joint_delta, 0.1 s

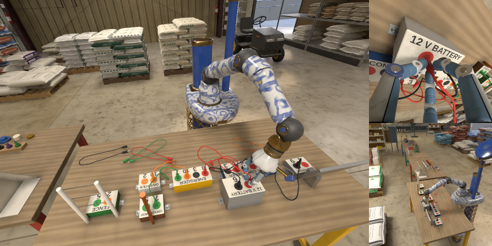R joints -14 56 -9 65 -14 63 104, 652 6 133, 1 -34 -94, 2 -94 34, 11, tips 0 -14 147, 10 7 146, -12 6 146. Torso joints 580. Base. Camera 1004 -273 714, -80 8 -60, 14 99 -6

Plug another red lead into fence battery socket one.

R502501502498502502497502t500499499i501500500m499500500 B500500500
